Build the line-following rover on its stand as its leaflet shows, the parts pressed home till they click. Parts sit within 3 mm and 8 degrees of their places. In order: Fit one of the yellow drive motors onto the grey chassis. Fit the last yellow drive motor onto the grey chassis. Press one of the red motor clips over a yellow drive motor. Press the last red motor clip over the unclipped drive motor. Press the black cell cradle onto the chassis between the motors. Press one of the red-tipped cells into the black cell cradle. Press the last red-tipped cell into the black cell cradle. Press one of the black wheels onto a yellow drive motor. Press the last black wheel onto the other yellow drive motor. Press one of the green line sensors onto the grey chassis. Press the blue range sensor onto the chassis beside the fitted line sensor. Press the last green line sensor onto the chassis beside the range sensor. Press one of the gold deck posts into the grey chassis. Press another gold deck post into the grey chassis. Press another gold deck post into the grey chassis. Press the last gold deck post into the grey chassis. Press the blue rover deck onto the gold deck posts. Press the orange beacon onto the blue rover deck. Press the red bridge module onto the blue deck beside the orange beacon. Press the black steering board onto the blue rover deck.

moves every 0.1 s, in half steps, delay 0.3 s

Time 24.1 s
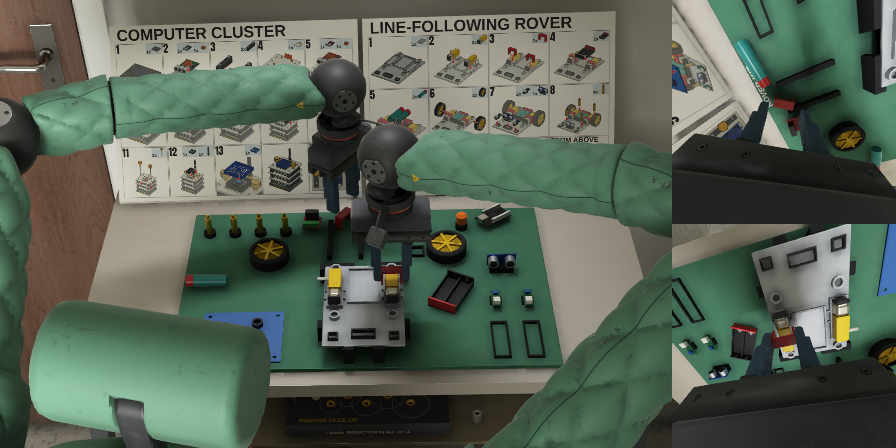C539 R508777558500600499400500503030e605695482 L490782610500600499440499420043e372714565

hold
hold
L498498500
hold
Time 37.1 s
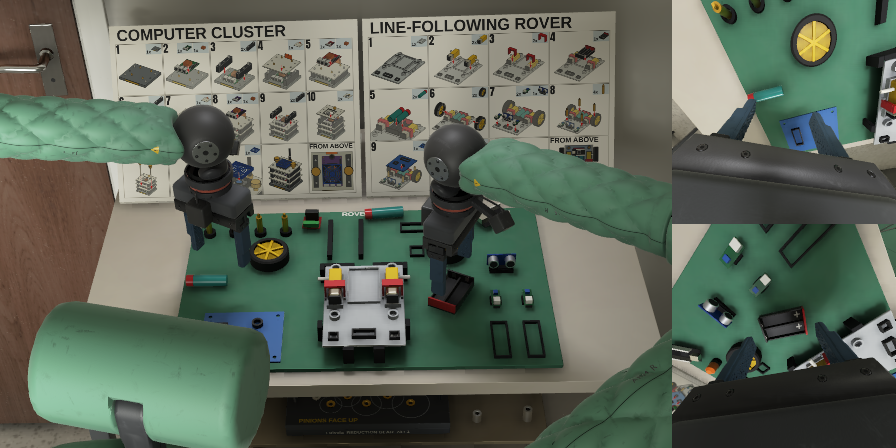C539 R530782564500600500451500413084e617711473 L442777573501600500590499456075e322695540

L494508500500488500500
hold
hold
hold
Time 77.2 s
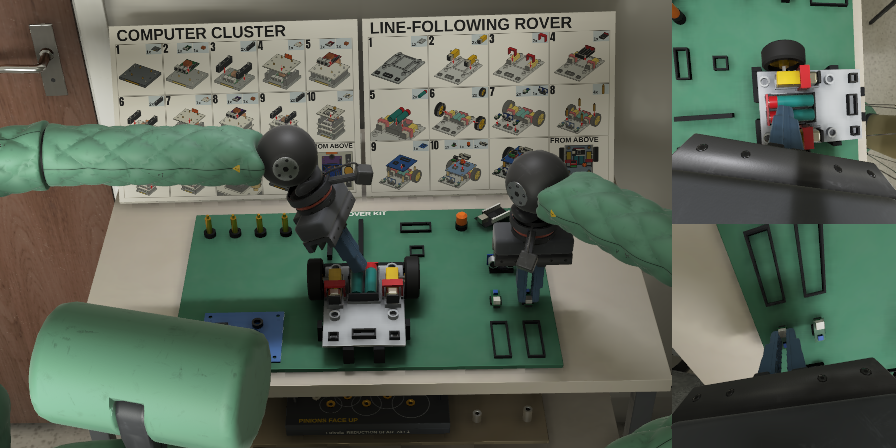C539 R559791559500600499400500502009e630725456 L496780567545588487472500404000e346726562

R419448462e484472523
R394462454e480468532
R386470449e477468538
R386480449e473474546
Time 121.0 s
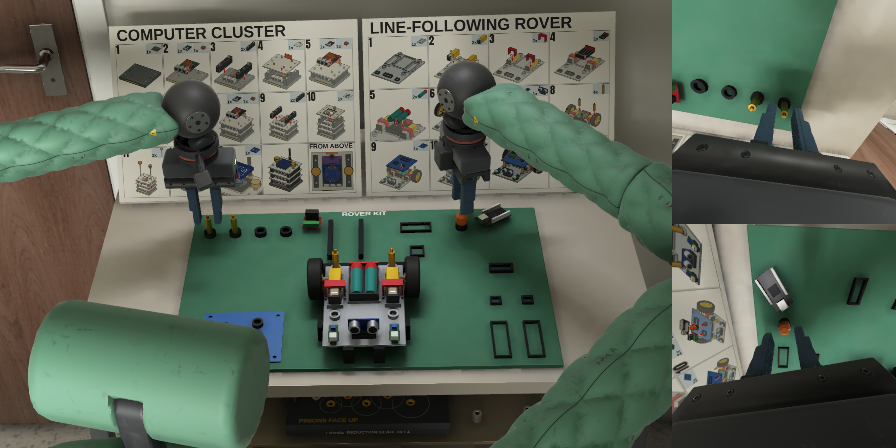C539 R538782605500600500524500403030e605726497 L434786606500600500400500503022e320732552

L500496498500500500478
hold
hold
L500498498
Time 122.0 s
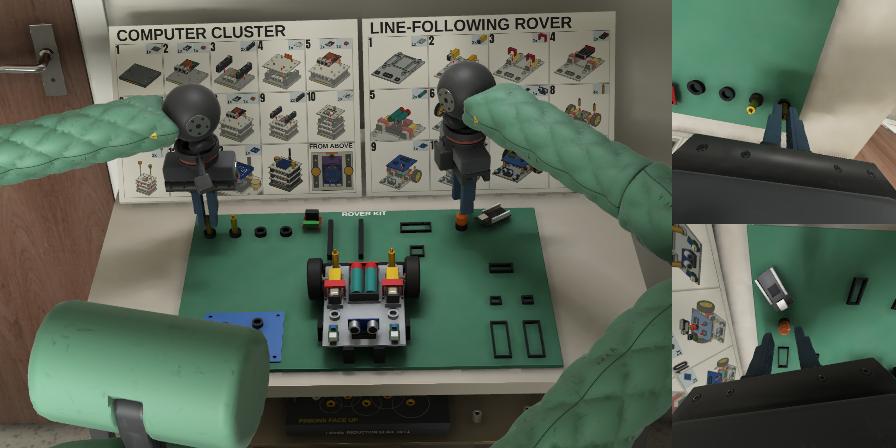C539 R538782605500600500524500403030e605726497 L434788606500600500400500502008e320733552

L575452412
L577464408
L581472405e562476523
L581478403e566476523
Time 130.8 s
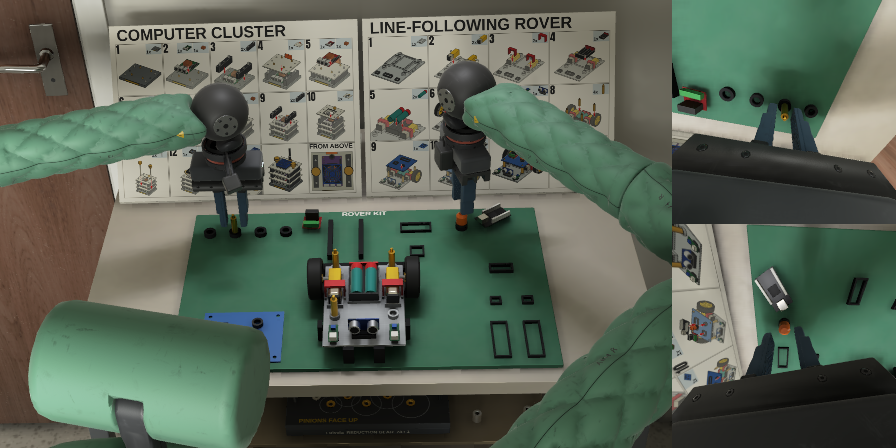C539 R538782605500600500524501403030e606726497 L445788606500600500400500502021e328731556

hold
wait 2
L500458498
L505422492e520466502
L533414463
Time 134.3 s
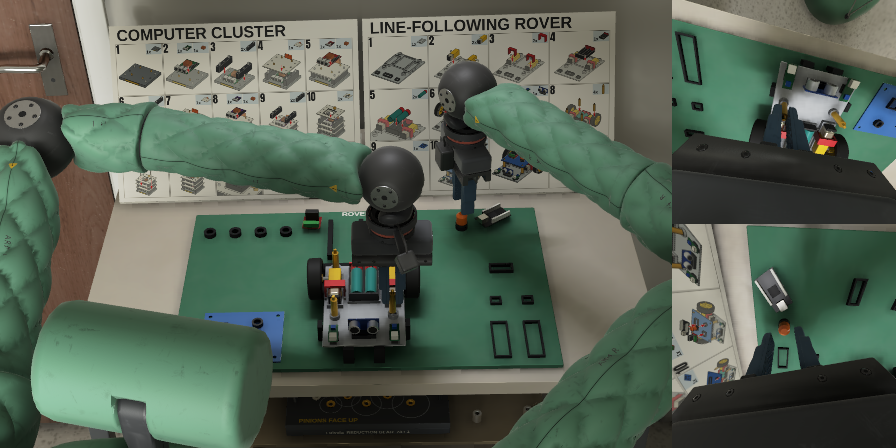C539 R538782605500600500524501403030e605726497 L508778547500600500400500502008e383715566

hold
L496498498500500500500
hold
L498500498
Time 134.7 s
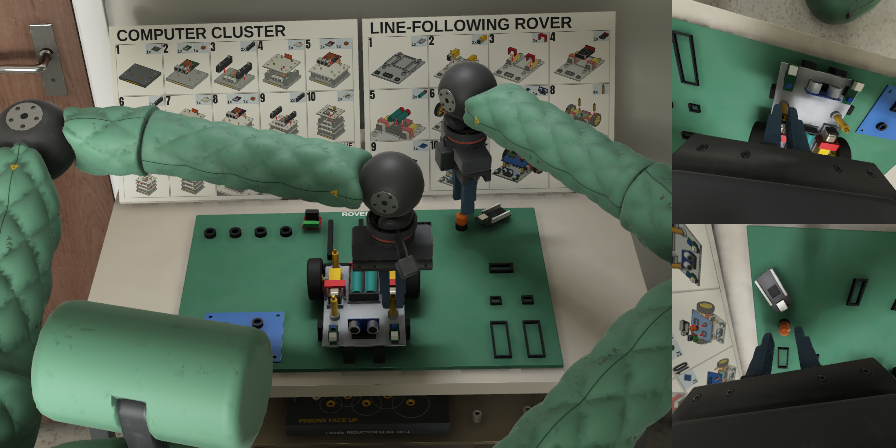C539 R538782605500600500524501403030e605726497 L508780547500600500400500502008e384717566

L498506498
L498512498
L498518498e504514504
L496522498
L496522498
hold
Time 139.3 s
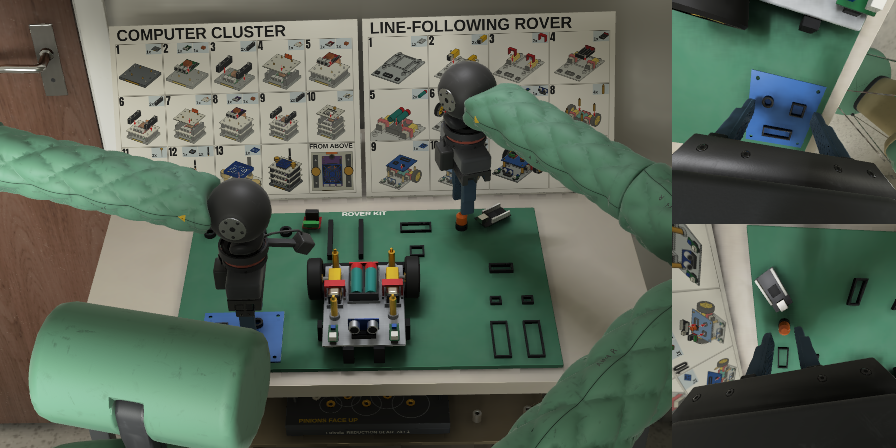C539 R538782605500600500524501403030e605726497 L456789545500600499498499400078e333709552

Le506508506
hold
L500498500502500500460
L500498498502500500460
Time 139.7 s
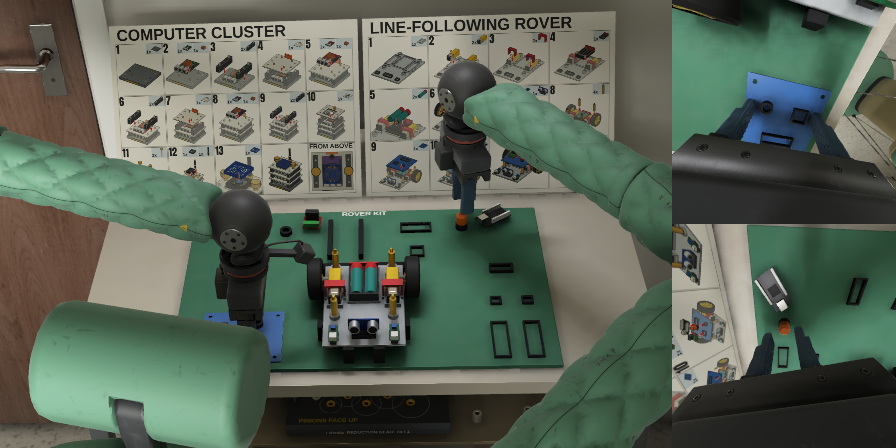C539 R538782605500600501524501403030e605726497 L456793545500600499498499400078e333710553

L498496498500500500460
L498496498500500500460
L498498498500500500490
L500498498500500500490
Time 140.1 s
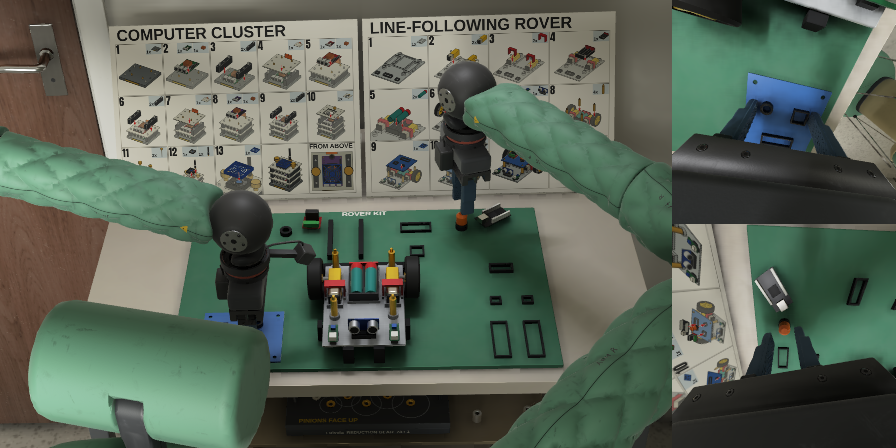C539 R538782605500600500524500403030e605726497 L456793545500600500498500400065e334710553

L500498498500500500490
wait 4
L498458498
L502420498500506500500
L522406502500532500500e518468495
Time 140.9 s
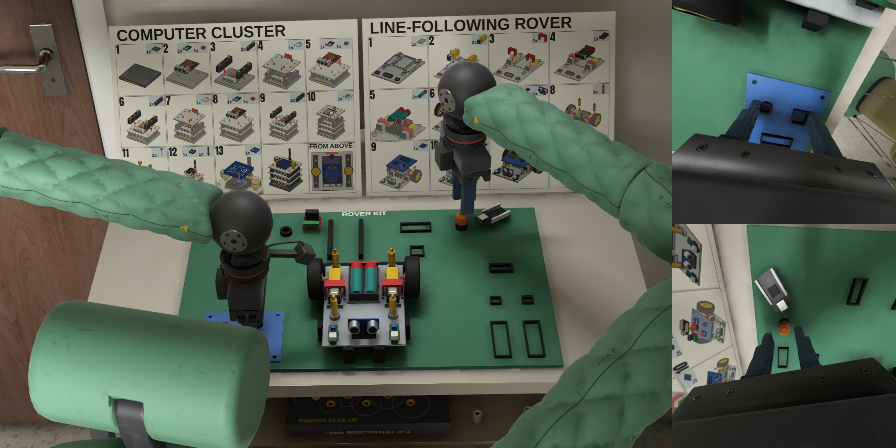C539 R538782605500600500524501403030e605726497 L456793546500600500498500400064e334710553

L547418508500560500500
L563436513500576500500
L567452515500580500500
L571460513500582500500e575512530
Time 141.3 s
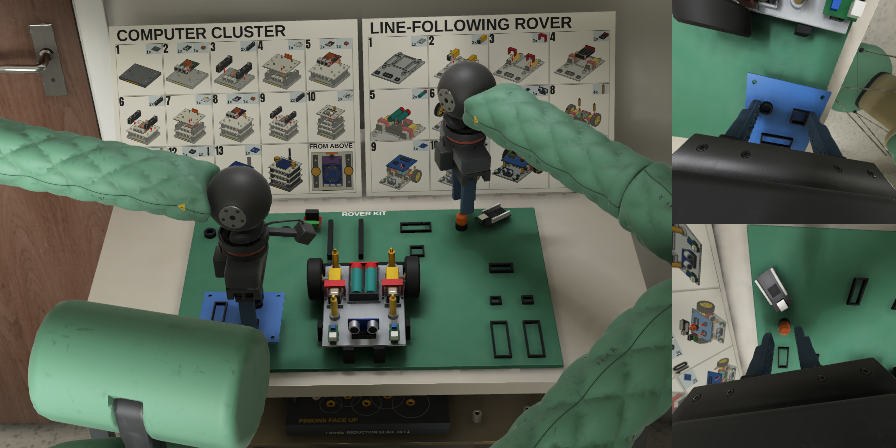C539 R538782605500600500524501403030e606726497 L458781546500600500489500401064e334705551

L569468511500580500500e574510526
L569472513502580500500e576516526
L573478514502582500500e578524528
L577490516500580500500e583530530
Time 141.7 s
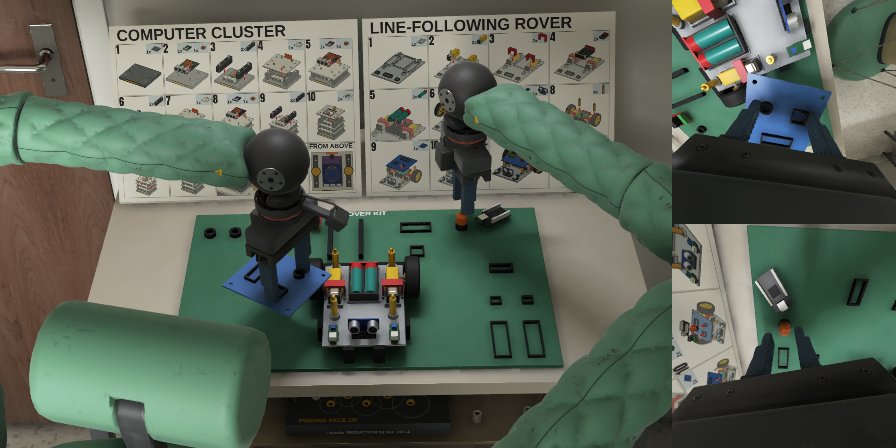C539 R538782606500600500524500403030e605726497 L472770549500600500437500422064e347705556

L579502516500576500500e582536528
L561526511500562500500e566542525
L535542505500540498500e542544519
L510532501500518498500
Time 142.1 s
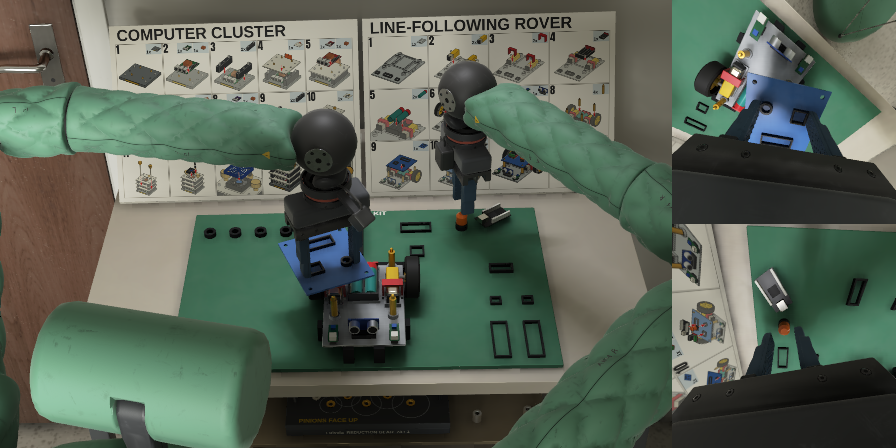C539 R538782605500600501524501403030e605726497 L488766553499600500405499470064e363707561

L500510500
hold
hold
hold
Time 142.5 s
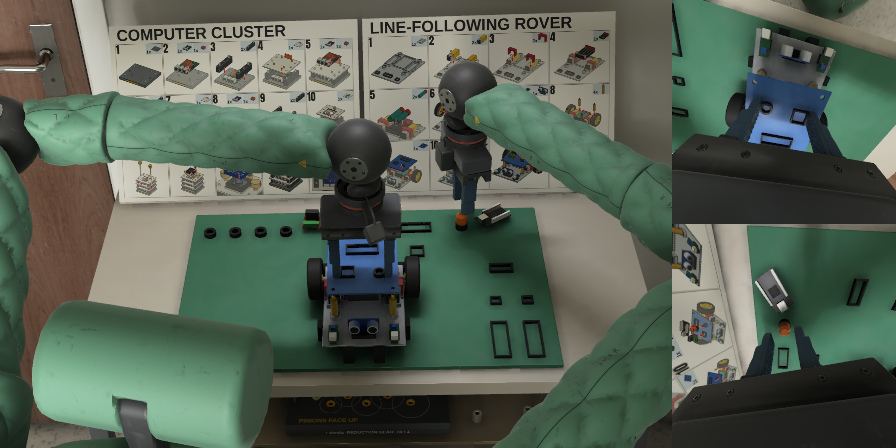C539 R538782605500600500524500403030e605726497 L497773555499600500400499501064e371713564

hold
L496496498
R496498498 L494496498
hold
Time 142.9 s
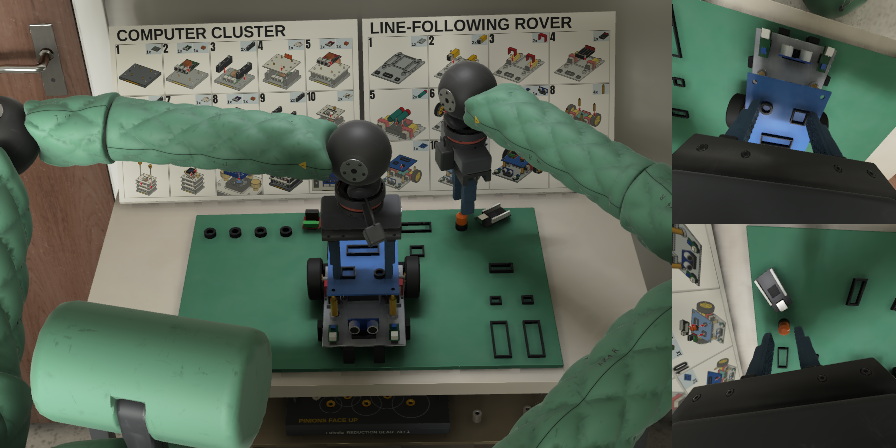C539 R539782605500600501524501403030e605726497 L497773555500600500400500502064e372713564

hold
hold
hold
hold
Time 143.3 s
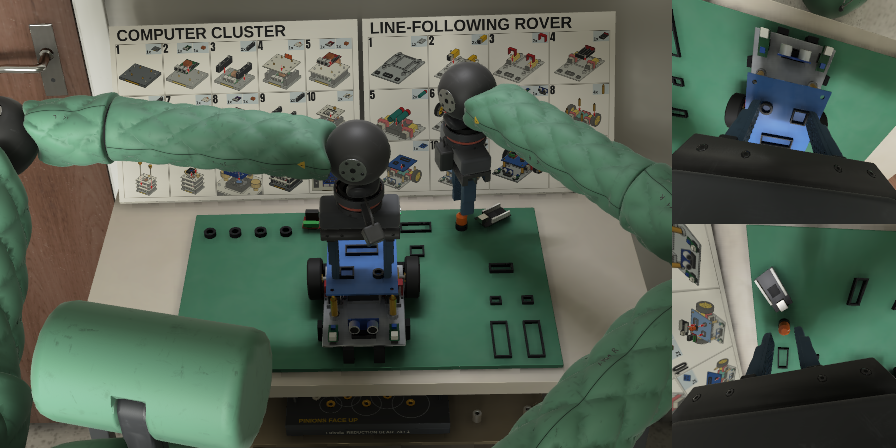C539 R538782605500600500524501403030e605726497 L497772555500600500400500502064e371713564

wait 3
L500502498500502500500
L500508498500502498500
L500512498
L498514498
L498512498
L498510498
hold
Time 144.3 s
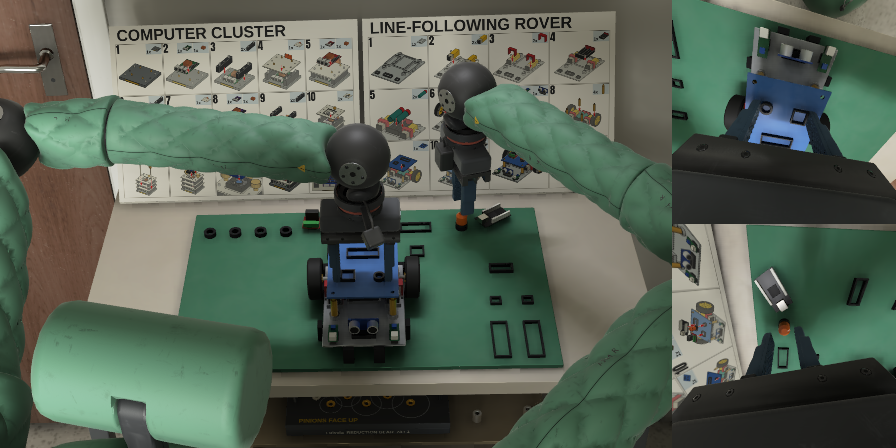C539 R538782605500600500524501403030e605726497 L497774555500600500400500502064e371715565

hold
hold
R498496500 L498510498
L498518498
L498524498
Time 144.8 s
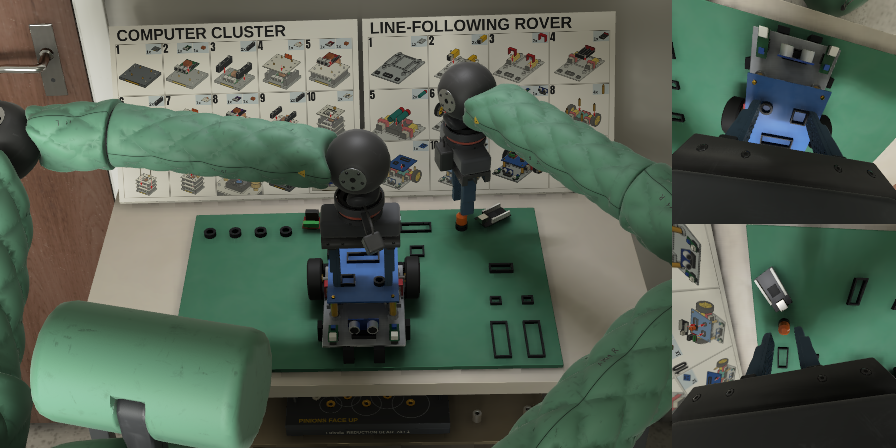C539 R538782605500600501524501403030e605726497 L497776555500600500400500502064e371716565

L498530498
hold
L498530498
hold
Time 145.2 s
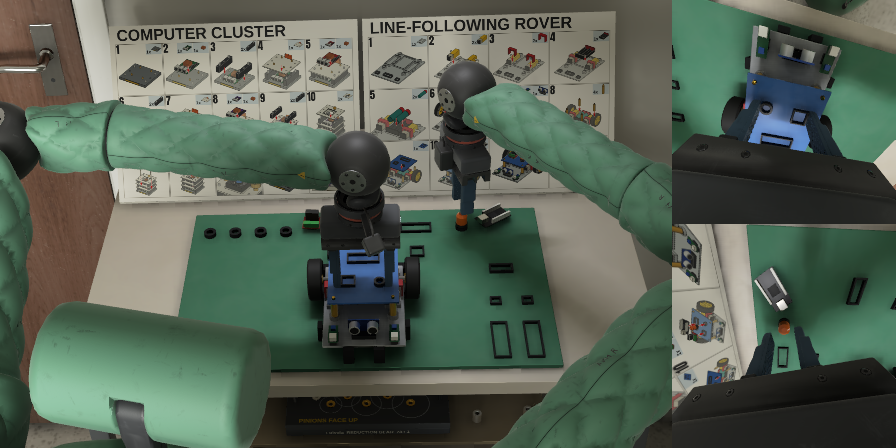C539 R538782605500600501524501403030e605726497 L497777555500600501400500502064e372716565

L498530498
R498498498 L498528498
R498510498 L498514498
R498522500498500498500 L498502498
R496530500 L498500498
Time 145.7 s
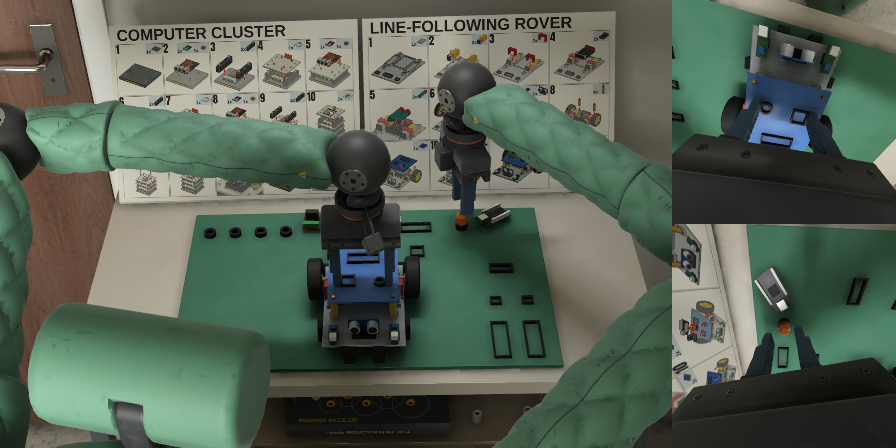C539 R538782605500600501524501403030e605726498 L497777555500600500400500502064e372716565

R496528496
R498520494e496508506
R498510496e495506508
R496502498
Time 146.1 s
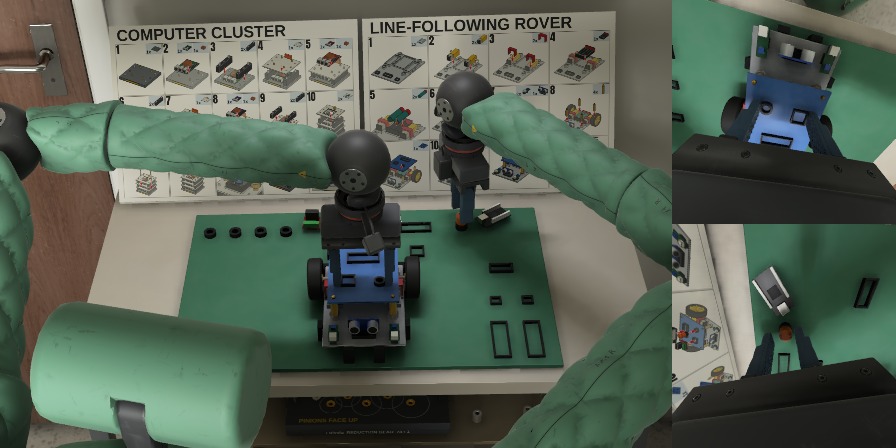C539 R538788606500600499524499403030e605728498 L497776555500600500400500502064e372716565

L498500498
hold
R498496498502500500470 L498500498500502500510
L498500498500502500509
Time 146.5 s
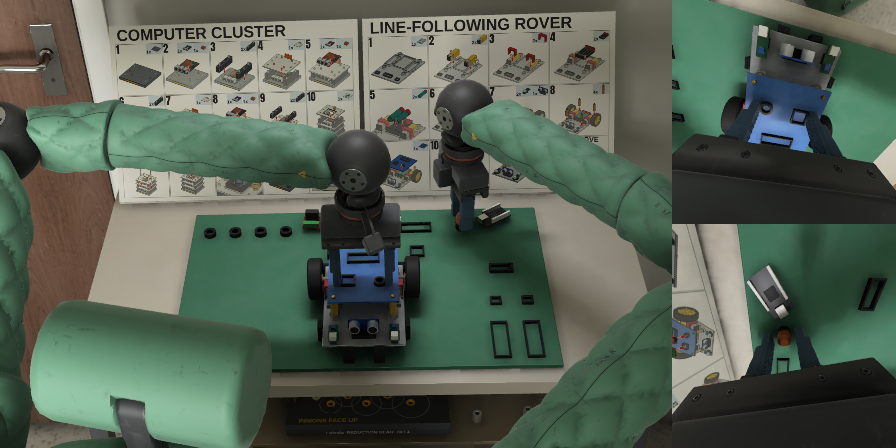C539 R538790605500600500524499403030e605728498 L497776555500600500400500502064e372716565

hold
R498496500
hold
hold
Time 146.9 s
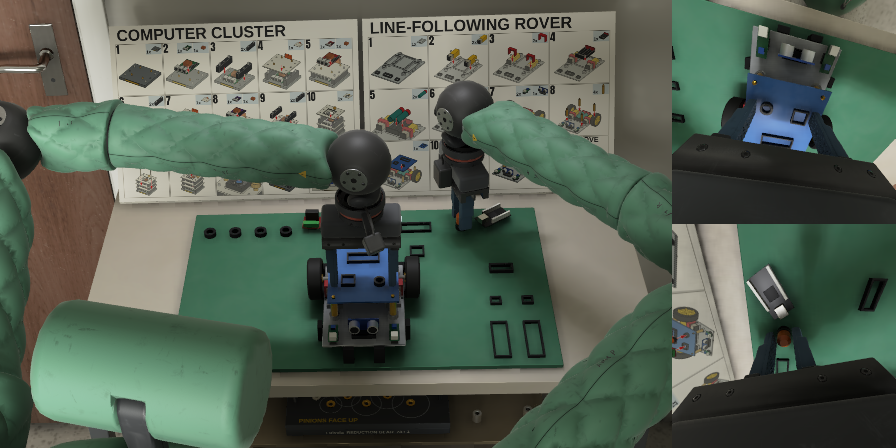C539 R538790605500600500524500403017e606729498 L497776555500600500400500503073e372716565

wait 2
L498472498
L494448504500494500500e500482494
L481450542500472500500e483480491
L468472579500448500500e469494494
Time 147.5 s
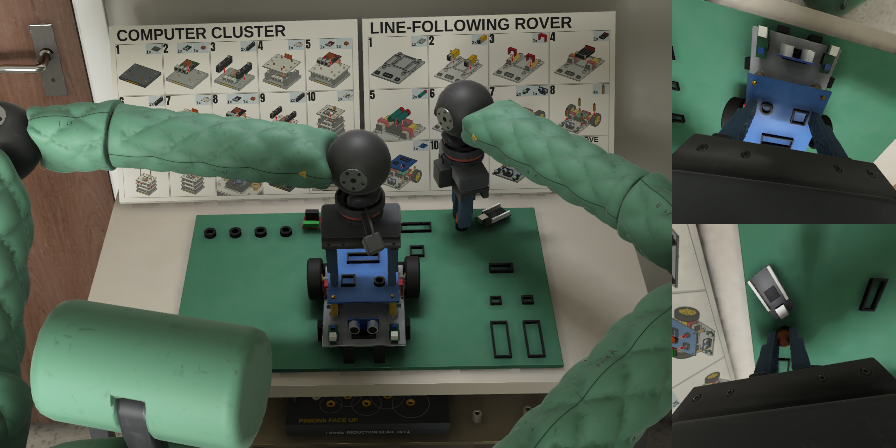C539 R538790605500600500524500403016e605728498 L497776555500600500400500503073e372716565

L460490601500432500500e468502496
L460500599500424500469
L461504595502420500500
L465506589502422500500
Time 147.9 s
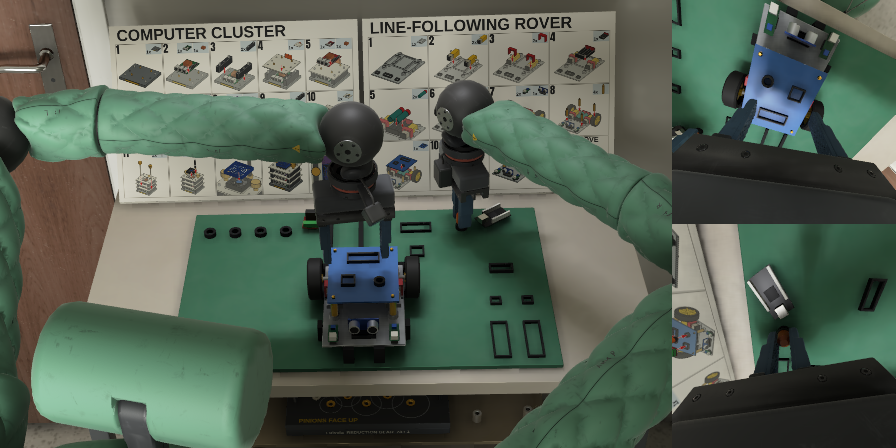C539 R538790605500600500524500403016e605729498 L494769563500600500401500483073e367712563

L465510589502422500500e490508501
L463516591500424500500e494510502
L463524595500422500500e498514504
R498492498 L465534591502426500500e503522508
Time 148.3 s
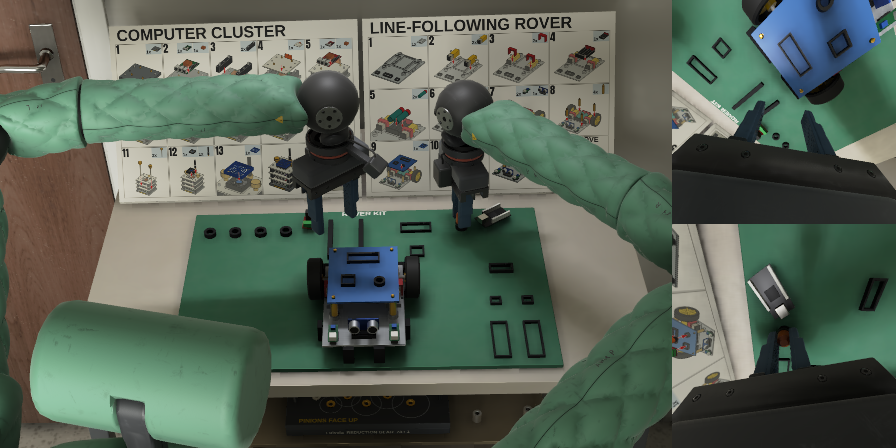C539 R538790605500600500524500403016e605729498 L486769584500600500425500433042e361711562

R498470498 L471544568502442500500e505528510
R493442492500496500500 L481548544502458500500e509530511
R473424462500474500500 L489530519502478500500
R448420426500448500500 L496510504
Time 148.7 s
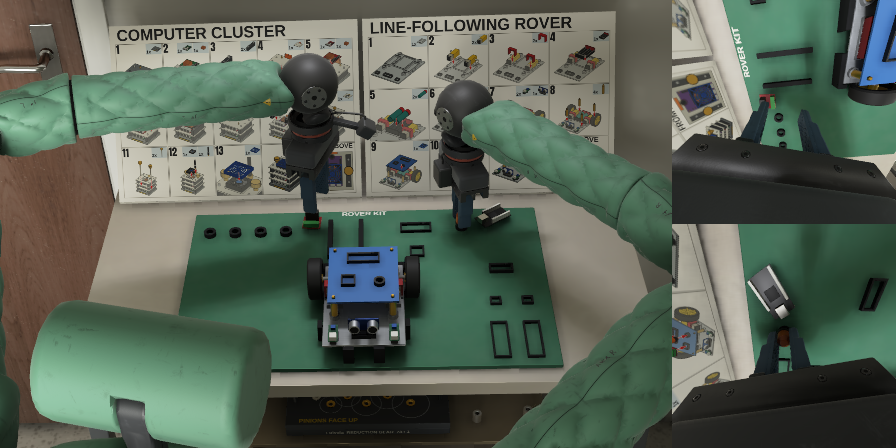C539 R538790605500600500524500403016e606729498 L479774601500600499466499406042e359712562

R430428401500428500500 L498496496
R423442392498418498500e509484483
R419456388498412498500e505486488
R417466384498410500500e503494492
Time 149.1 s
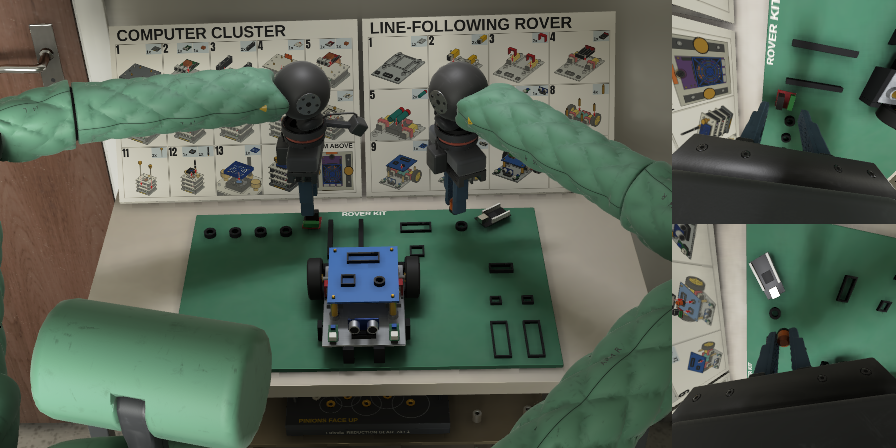C539 R533777598500600501541501409016e607723495 L476782610500600500491500400042e358715563

R417474384498414500500e504502496
R417484386498418500500e500504502
R431504407498436500500e497512510
R448522428498454500500e497520512
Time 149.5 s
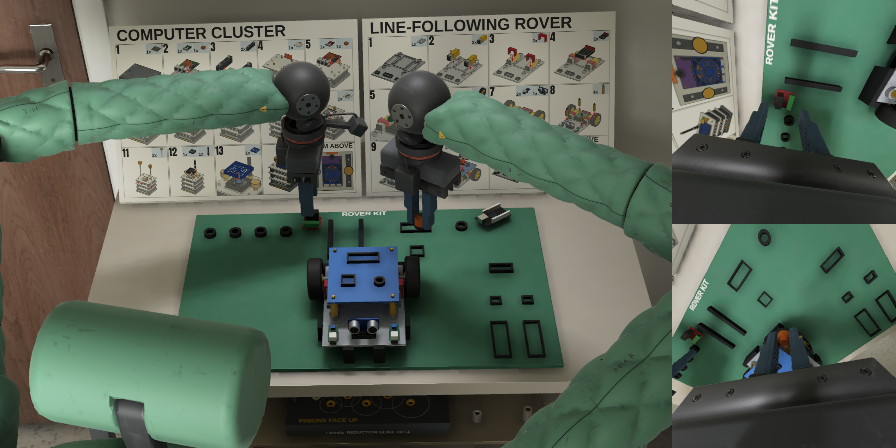C539 R518768575501600501586500449016e610719489 L476782609500600500491500400042e358715563

R471520462498476500500e497518512
R489510485e495512510
hold
hold
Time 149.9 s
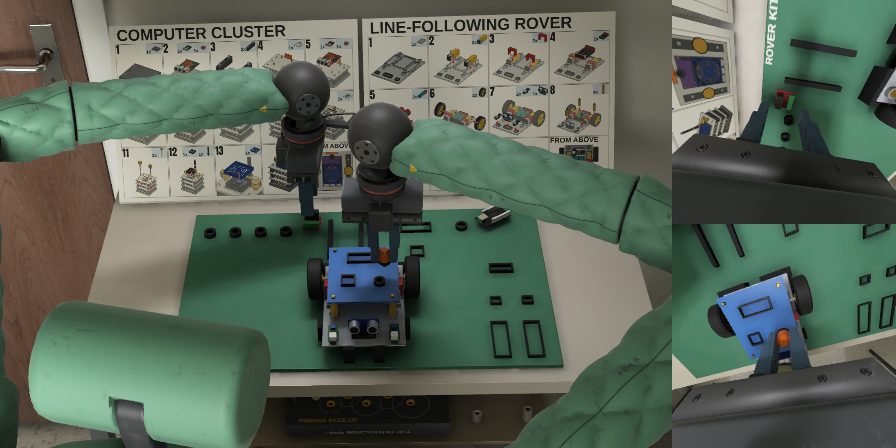C539 R504768556501600501600499493016e610720489 L476782609500600500491500400042e359715563

L498496498
hold
hold
hold
hold
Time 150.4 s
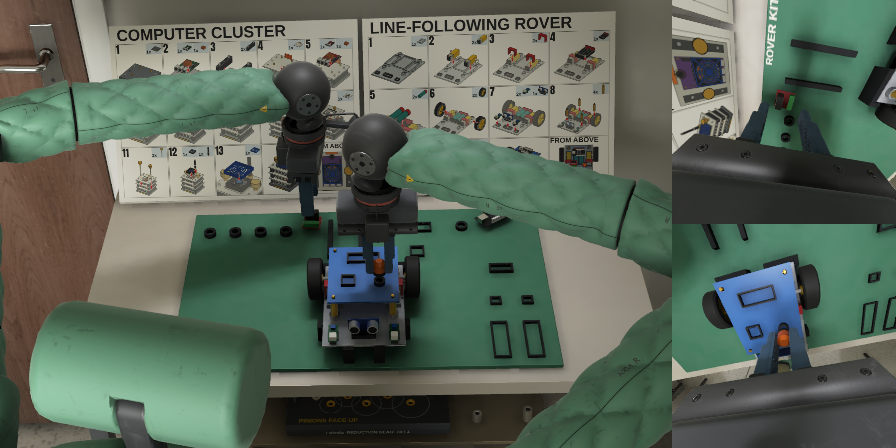C539 R503769554501600501600499497016e610721489 L476782609500600500491500400042e359715563

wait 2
R496500500
R496504500498498502500
R496510500
R498512498
R498512498
R498510498
R498510498
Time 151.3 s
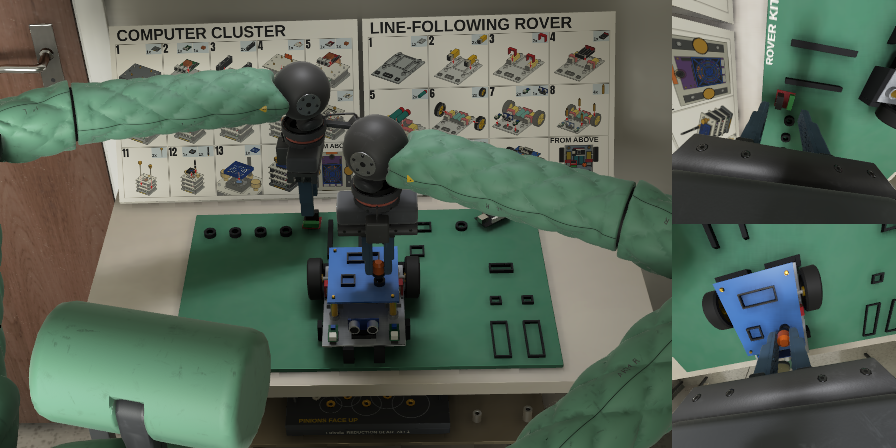C539 R503771555499600500600501498016e611722489 L476782609500600500491500400042e359715563

hold
hold
L500514498500500498500
R496496498 L500530496
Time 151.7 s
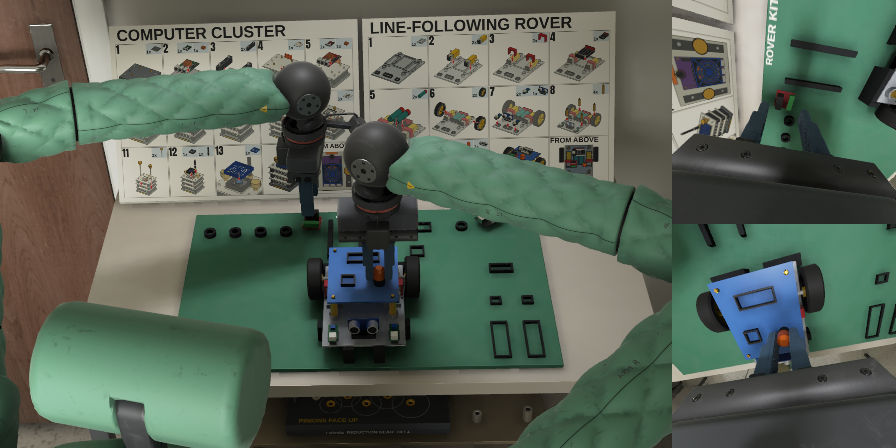C539 R503773554500600500600500498016e611723490 L476782609500600500491500400042e359715563

L500542496
L498542498
L498530498
L498512498
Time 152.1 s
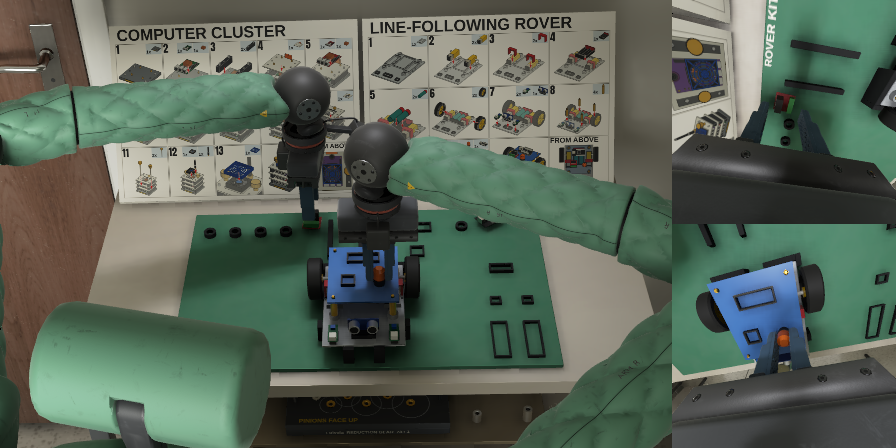C539 R503773554500600500600500498016e611723490 L476785609500600500491500400042e358717563

hold
hold
R498496498500500500510 L498498498500500500460
L498498498500500500460
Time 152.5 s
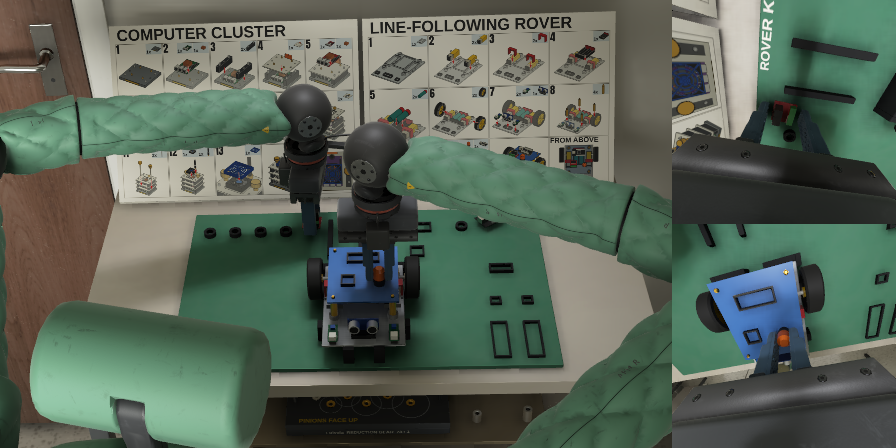C539 R503773554500600500600500498016e611723490 L477792609500600500491500400042e358720564

L498498500500500500460
L498496500
hold
hold
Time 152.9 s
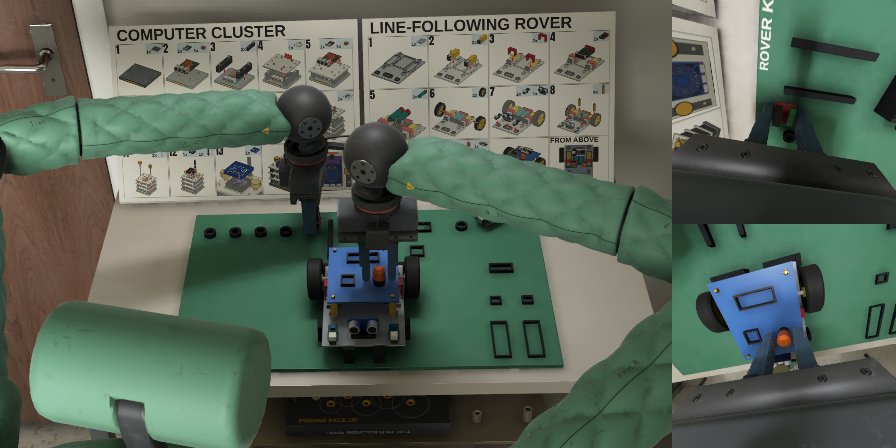C539 R503773554500600500600500498026e611723490 L476792609500600500491500400029e359720564

hold
R498470498
R502448506500502500500
R531450538500516500500e498486498
R564472571500532500516e502496496 L498492498
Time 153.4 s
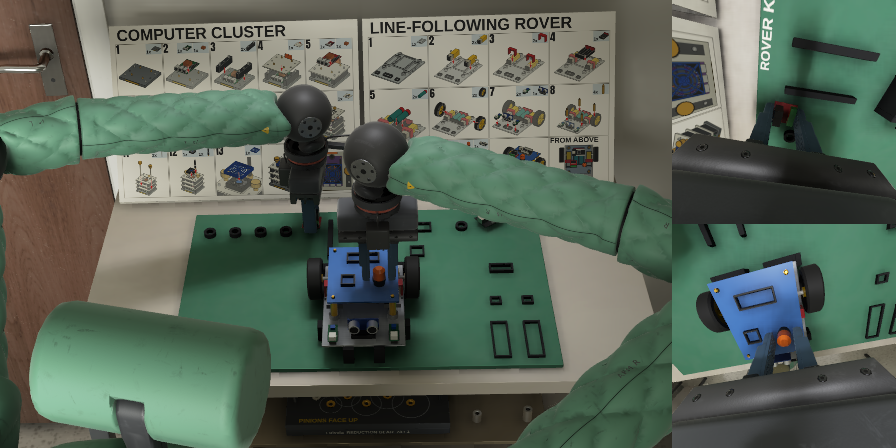C539 R503773554500600500600500498026e611723489 L476792609500600500491500400029e359720564

R585492592500542500500e502508500 L498472498
R592502599500548500500e500514506 L501446492
R590508599500552500500e495516514 L509426461500498500500
R590512595502556498500e491516519 L516422425500496500500
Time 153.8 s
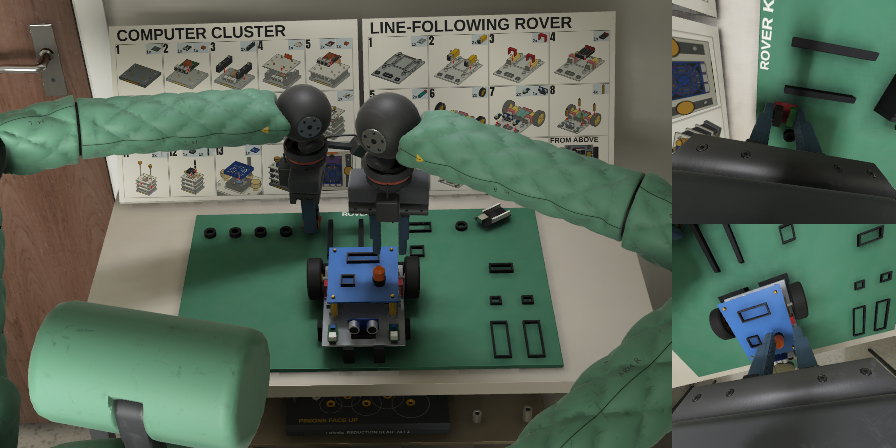C539 R509765562500600500599500487032e611720488 L476792609500600500491500400029e359720564

R588516594502556498500e486516525 L524434398500496500500e511462489
R586522596502554498500e482518531 L527444386498496500500e515464491
R584534594502552498500e479524538 L529456381498496500500e519470492
R579544588502546498500e477528540 L531466379498496500500e524474494
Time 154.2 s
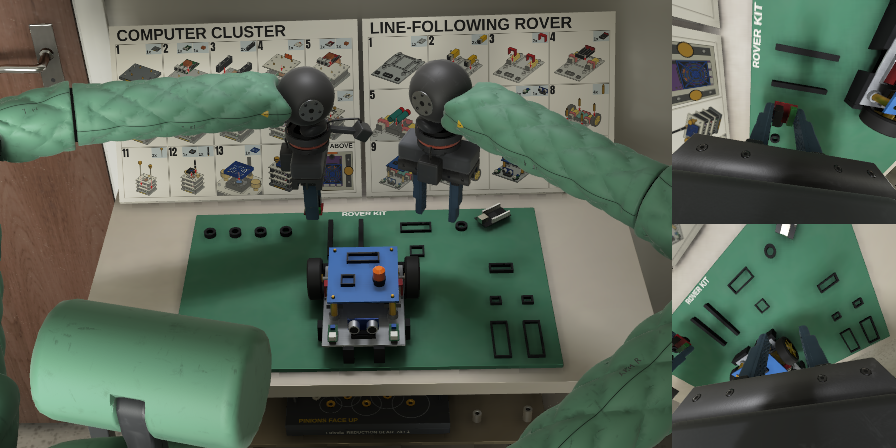C539 R528767583499600499588500452042e611721488 L479779602500600500492500400029e358713562

R561556567502538500500e481532536 L532476373500496500500e530476496
R537556543502526500500 L530484375500496500500e534482499
R516536519502514498500 L522502400498496500500e530492504
R502512506 L516518427
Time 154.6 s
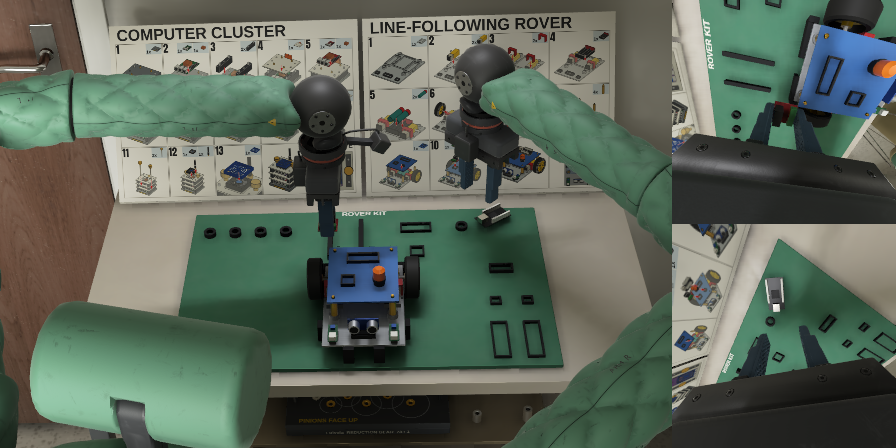C539 R544772601500600499567500426042e609725493 L484771581500600500495500400029e360704559

L505518463
hold
L498498498
hold
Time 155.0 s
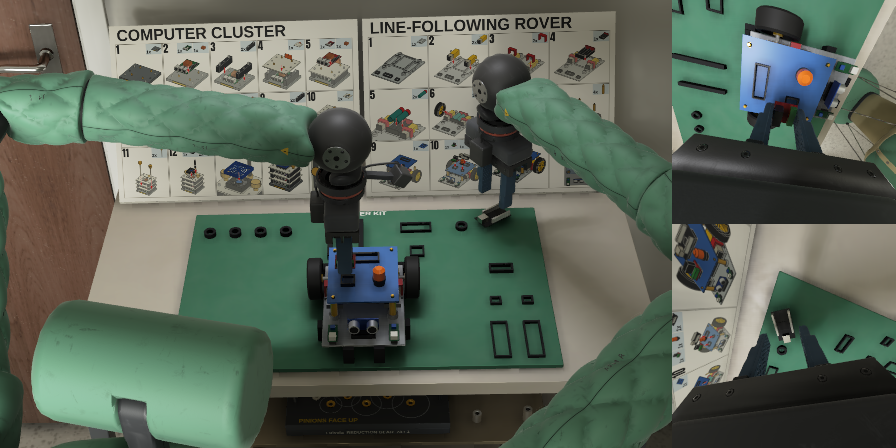C539 R552782609500600500554500416042e608727495 L491770557500600500497500400029e366699558

hold
hold
L498498498
R498496498
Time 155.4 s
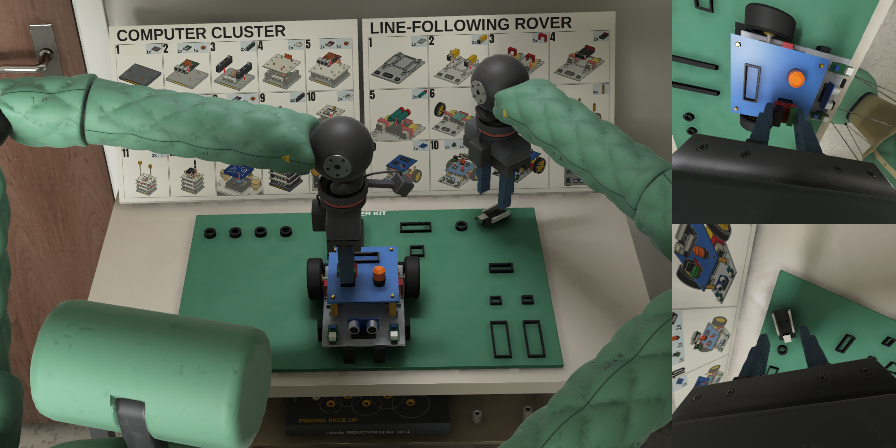C539 R551782609500600500554500416042e608727495 L491771556500600499498499400029e366700559

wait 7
L498502498502498500500
L498506500
L498510500
R498496498 L498512500
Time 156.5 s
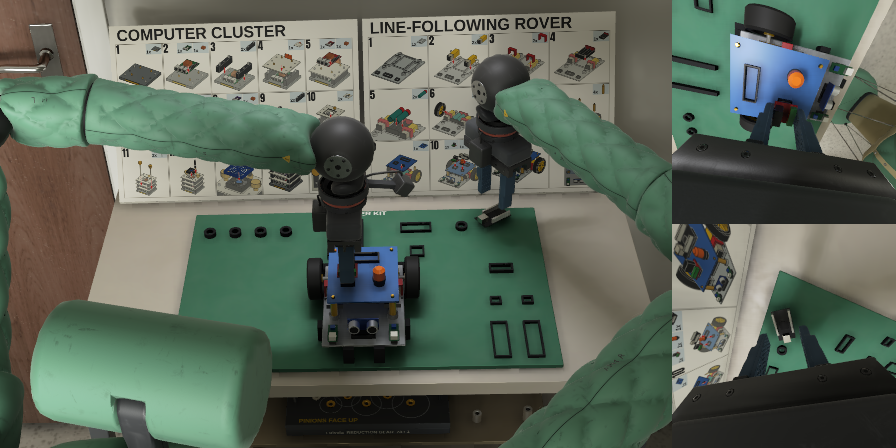C539 R551782609500600500554500416042e608727495 L492772555500600500498500400029e366700559

L498510498
L498508498
R498496498
hold
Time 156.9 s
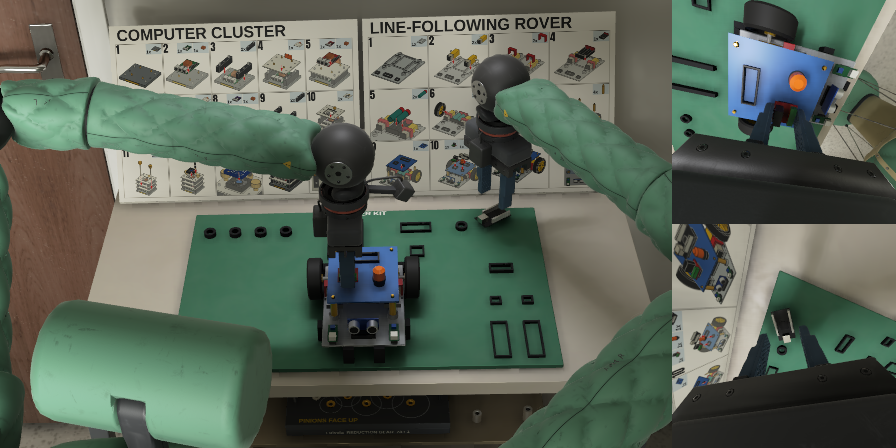C539 R551782609500600500554500416042e608727495 L492774556500600500498500400029e367701559

L498500498
hold
R498498498
R498512498
R496530498500502500500 L498498498
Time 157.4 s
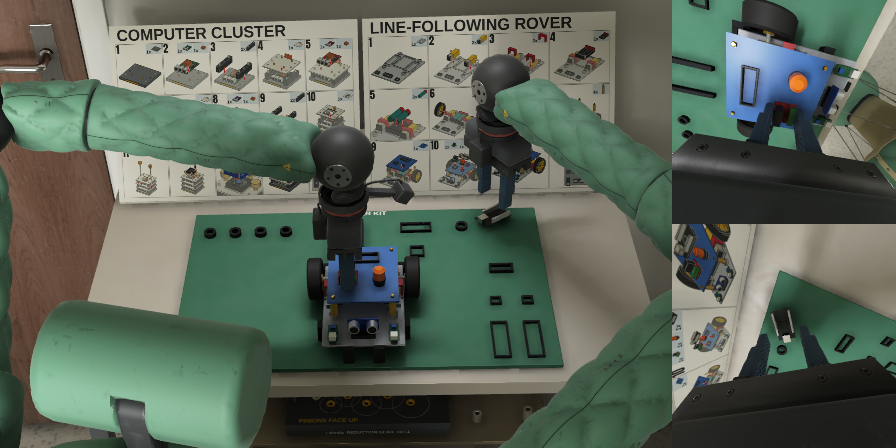C539 R551782609500600500554500416042e608727495 L492775556500600500498500400029e367702560

R498540498
R498540498
R498528498500500500500
R496514498
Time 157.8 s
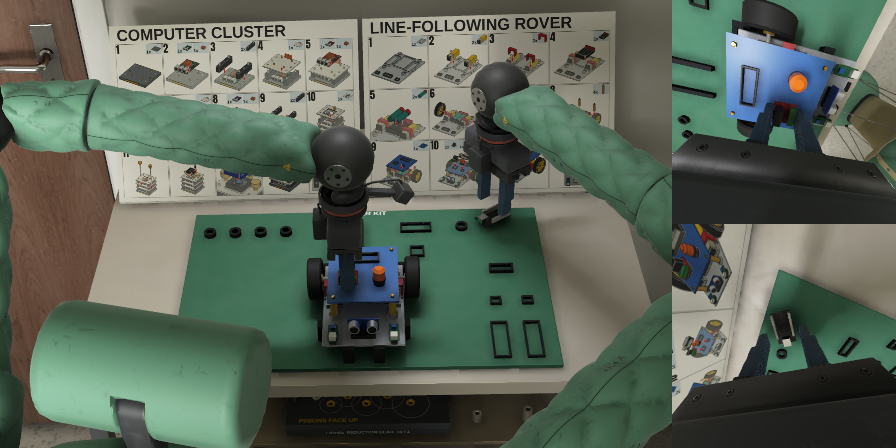C539 R551787609500600500554500416042e608729495 L492775556500600500498500400029e367702560

R498502498
hold
R498496498500500500460 L498498498500500500510
R498496498500500500460
